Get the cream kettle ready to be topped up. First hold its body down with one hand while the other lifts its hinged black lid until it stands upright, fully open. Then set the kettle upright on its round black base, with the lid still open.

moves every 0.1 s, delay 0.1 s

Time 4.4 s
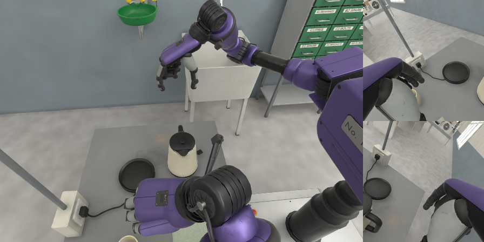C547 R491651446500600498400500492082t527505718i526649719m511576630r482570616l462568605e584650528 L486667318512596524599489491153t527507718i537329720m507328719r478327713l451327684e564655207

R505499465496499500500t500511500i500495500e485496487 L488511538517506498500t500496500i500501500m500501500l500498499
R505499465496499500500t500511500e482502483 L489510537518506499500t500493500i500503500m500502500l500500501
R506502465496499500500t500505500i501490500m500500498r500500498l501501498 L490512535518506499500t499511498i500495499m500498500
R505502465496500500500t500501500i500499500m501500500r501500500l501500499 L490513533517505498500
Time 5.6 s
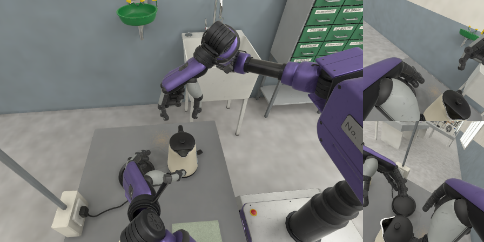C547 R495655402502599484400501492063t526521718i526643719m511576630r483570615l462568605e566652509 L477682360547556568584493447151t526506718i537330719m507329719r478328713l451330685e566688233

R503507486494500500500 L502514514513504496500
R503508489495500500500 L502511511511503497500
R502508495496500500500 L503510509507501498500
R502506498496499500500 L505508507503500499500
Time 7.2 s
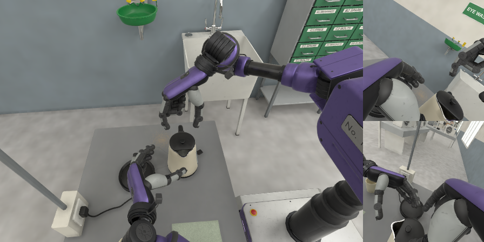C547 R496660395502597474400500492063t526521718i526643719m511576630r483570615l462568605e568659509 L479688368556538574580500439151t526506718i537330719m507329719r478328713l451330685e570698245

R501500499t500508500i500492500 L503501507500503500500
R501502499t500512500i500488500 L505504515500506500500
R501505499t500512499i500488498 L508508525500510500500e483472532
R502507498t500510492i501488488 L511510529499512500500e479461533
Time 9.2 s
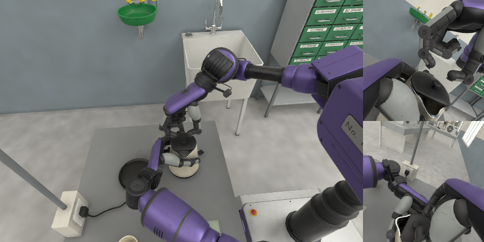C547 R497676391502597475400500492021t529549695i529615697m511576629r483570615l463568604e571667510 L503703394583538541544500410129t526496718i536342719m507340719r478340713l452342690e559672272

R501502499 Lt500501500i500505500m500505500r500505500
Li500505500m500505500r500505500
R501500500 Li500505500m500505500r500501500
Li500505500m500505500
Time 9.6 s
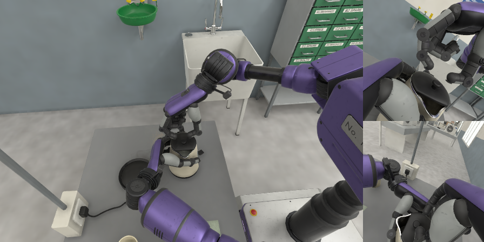C547 R496677390502597474400500492022t529548695i529616697m511576629r483570615l462568605e571668510 L503703394583537541545500411122t526496718i536348719m507347719r478344713l452343691e559672271

Li500505500m500505500
Li500505500m499500500
R502500499 Li500505500m500499500
R503504497 Li500505500
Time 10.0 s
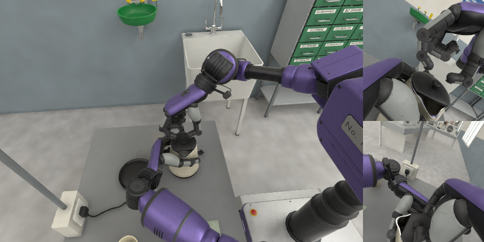C547 R496678390502597474400500492022t529548695i529616697m511576629r483570615l462568605e571668510 L503703394583537541545500411119t526496718i536354719m507349719r478344713l452343691e559672272

R505510494t500505500i500497500 Li500505500
R505512494t500506500i500496500 Li500505500
R504511495i500496500 Li501500500l500499500
R502508497t500503500i500496500 Lt500487501i500506500m500504500r500502500l499500500
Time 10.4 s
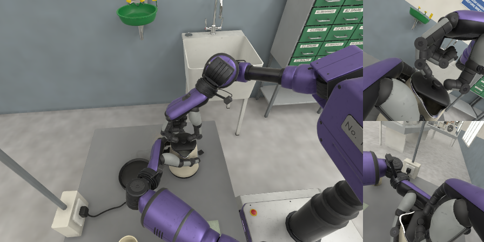C547 R498682388502597475400500492017t529552695i529614698m511576629r483570615l462568605e572670509 L503703394583537541545500411117t526496718i536359719m507348719r478344713l452343691e559672272

R502506497t500502500i500495500 Lt501473500i500512499m500507499r500504500l500501500
Rt500502500 Lt502463499i499518498m500510499r500505500l500502501
R502500500t500502500i500495500 Lt501467499i499518498m500510499r500506500l500502501
Rt500503500i501495500 Lt501466498i499521498m500513499r500507500l500503501
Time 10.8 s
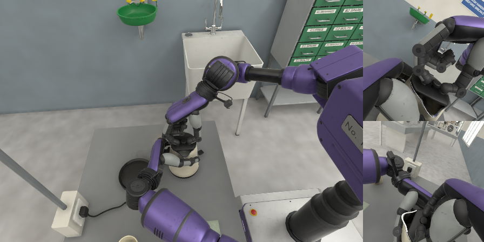C547 R498684387502597474400500492012t529555695i530610698m511576629r483570615l462568605e572672509 L503703394583538542545500411109t527490718i537360719m507349719r478344713l452344691e559673271

Ri501495500 Ll500502501
Rt500503500i501495500 Ll500501500
Rt500503500i500495500 L503498499499500499500l500499500
Rt500500499i500498499
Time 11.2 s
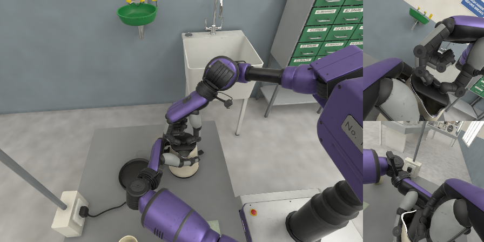C547 R498684388502597474400500492007t529557696i531605698m511576629r483570615l462568605e572672509 L503703394583538542545501411108t527490718i537361719m507351719r478345713l452345691e559673271

R501499500499499500500t501504498i501495497m500500497r500501496l501501497 Ll500501500
R501497500498499500500t501508497i501491495m500499494r500500495l501501495
R501494502497500500500t501509497i501490495r500500495l502501495
R501491503495501500500i501491497m500500494r500500495l501501496
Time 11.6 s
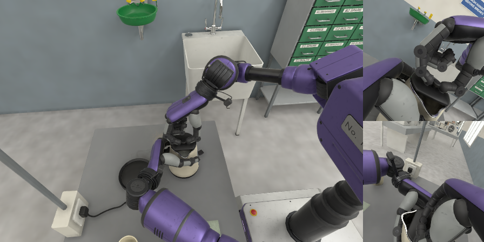C547 R498684388503596473400500491005t529559695i531604697m511575625r483571611l463569601e573672510 L503703394583538542545501411108t527490717i537361719m507351719r478345713l452345691e559673271

R501490504494500500500t500504499i501494498m500500494r500501495l501501496 Ll500502501
R501489506493500499500t501503499i501496499m500500494r500501495l501501496
R501488508491500499500t501504499i501494498m500500495r499501495l500501496
R501487511490500499500t501506498i501493497m500500495r499501495l500501496 Lr501506500l501500500
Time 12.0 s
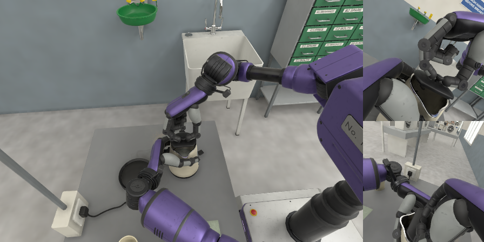C547 R498680389504593464400500491005t529558695i531604698m511575618r483571606l463571596e576673514 L503703394583538542545501411108t527490717i537361719m507351719r478345713l452345691e559673271

R500487513490500499500t501507498i501492496m500501495r499501495l500501496
R500488513489501499500t501508498i502490496m500501496r500501496l500501496
R500490514489501499500t501509497i502490495m500502497r500502497l500501497
R500491516489501500500i502489495m500502498
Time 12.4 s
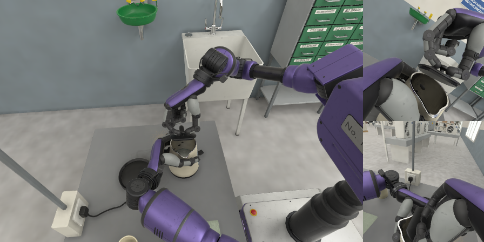C547 R498675393505586450400500491005t529559695i531604698m511576612r483572600l462572591e585674521 L503703394583538542545501411108t527490717i537361719m507351719r478345713l452344691e559673271

R500492517489500499500m500502498r499503498l500501499
R500494517489500499500
R499496517489501499500
R500497517490501499500 Lt500465498l499500500
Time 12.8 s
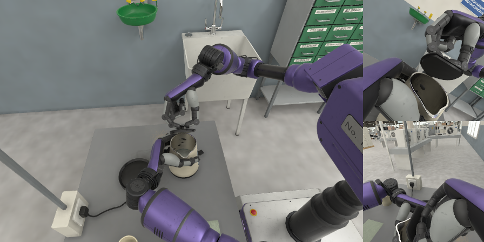C547 R497671399506577436400500490006t530559695i531603698m511579610r482575598l461574589e597677529 L503703394583538541544500410108t527490717i537361719m507351719r478345713l452344691e559672272

R500499517491501499500e517506508
R500500515492501499500e513506505
R500501513493501499500e510507502
R500502511494500499500
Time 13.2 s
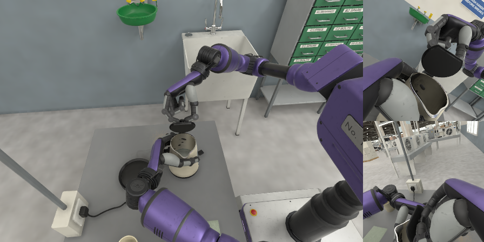C547 R496670405506568426400500491006t530559695i531603698m511579610r482575598l461574589e608678535 L503703394583538541544500410108t526490717i537361719m507351719r478345713l451344691e559672272

R500502509495500499500
R501502507496501499500
R501501506t500507498i501492497
R501501505499500500500t500502499i501497499
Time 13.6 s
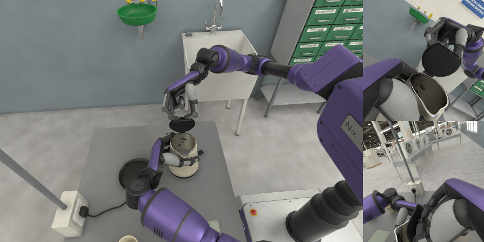C547 R496670408507561421400500491006t530559695i531603697m511579610r482575598l461574589e614679538 L503703395583537541544500410108t526490717i537361719m507350719r478345713l451344691e559672272

Rt500499500i500501500l500500501 Lm500512498l500502500
Rt500497500i500503500l500500501
Rt499496500i499505500l501500500
Rt499495500i499506500m500500501r500499501l501500500 Ll500503501
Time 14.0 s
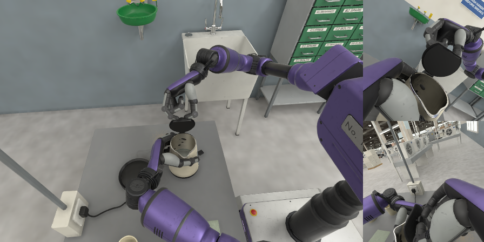C547 R496671409507561421400500491008t530558695i531604697m511579610r482575598l460574590e615679538 L503703394583537541544500410108t526490717i537361719m507351719r478345713l451345691e559672272

Rt500495500i499506500m500498509r500497507l500500504
Ri499505500m500496513l502496508
Rm500497513r500498512l503494508
Rm499500510r500499509l502497508
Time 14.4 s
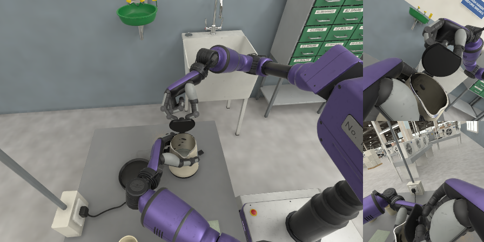C547 R496671409507561421400500491015t530552695i530611698m511575620r482572605l461571595e615679538 L503703394583538541544500410108t526490717i537361719m507351719r478345713l451345691e559672272

Rm499501507r500499508l500501505
R501499501l500500503
Rm500501503r500500503l501500503
Ri500499500l501499502
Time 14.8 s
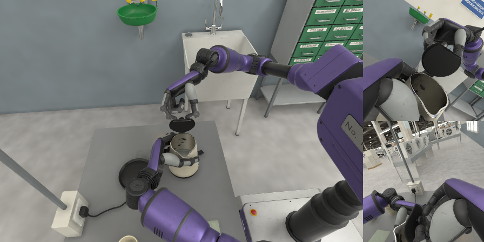C547 R496671409507561421400500491016t530552695i529613698m511575628r482570614l462569602e615679538 L503703394583538541544500410108t526490717i537361719m507351719r478345713l451345691e559672272

Rr500500501
hold
Rt500500501l501500501
R501498503t499495501i499504500
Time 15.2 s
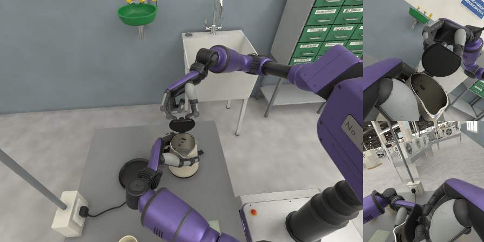C547 R496671409507561421400500491017t530552695i529613698m511576629r483570616l462569604e615679538 L503703394583538541544500410108t526490717i537361719m507351719r478345713l451345691e559672272

R501496513t498491506i497512511
R501492526t497483518i497515520 L503498499
R503487537502501500500t497477520i498518517 L503494499
R505481543505500500500t498471514i499523509 L502489499
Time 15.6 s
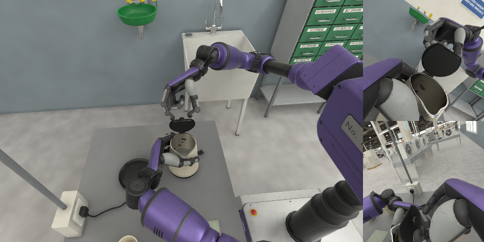C547 R496669416506561421400499491038t527539708i526629714m511576630r483570616l463569604e618677540 L503703394583538541544500410108t526490717i537361719m507351719r478345713l451345691e559672272

R509475544508500500500i500519503 L501481499e496479515
R513472543511500500500 L499474499t504466499i500518498r500507500l501502500e495473509
R517469540512499500500t502497499 L495468497500495501500m500509499r500505500e494480491
R519467537512499500500t501500500 L490465494499490502500e496489471
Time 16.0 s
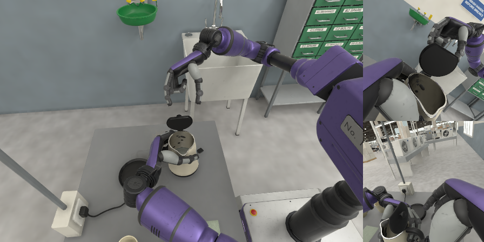C547 R500659435505570429400499493073t526514717i526650720m511576630r483570616l463569604e625664547 L502697395583536542545499411105t524489717i536362719m507352719r478346713l451345691e558668271

R520467533511499500500 L483467491499485502500e497495461
R521471529510499500500 L478470490501483502500l501503501e499498460
R518476525508499500500 L471475488501481501500e500500466
R516480520506499500500 L465478487501481501500e502500474
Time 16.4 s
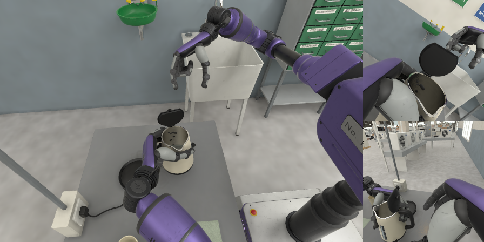C547 R507646448504580440400499493073t527514718i526650720m511576630r483570616l463569604e630650551 L493686393573538557562499422105t524489717i536362719m507352719r478346713l451345691e556665252

R513484514504499499500 L459482486502481501500e501498483
R510490511503499499500 L456486487502481501500e501498489
R506495507 L453491487501481501500t502466499e501499494
L454494486500481502500e499499498
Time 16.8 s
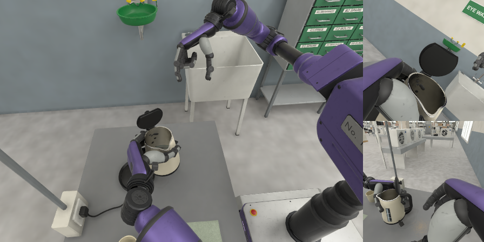C547 R511641453504583445400500492073t527514718i526650720m511576630r483570616l463569604e632645552 L473682389555537575581499441105t525489717i536362719m507352719r478346713l451346691e556663239

L455497487500481502500e500499500
L458500488500482502500e500499502
L464504489500483502500e500502502
L470505491499484502500e500502503
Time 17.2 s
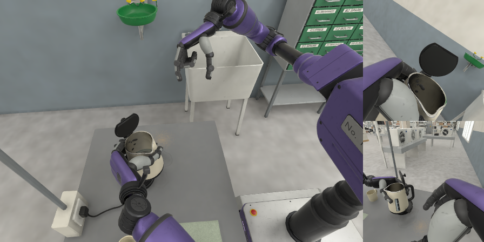C547 R511640453505583445400500492073t527514718i526650720m511576630r483570616l463569604e631646552 L452684384535537586593499463105t524489717i536362719m507352719r478346713l451345691e557662235

L477506493499489502500e499504511
L483505496499493502500t504466499e498506518
L488508498e498509522
L493506498e499510522
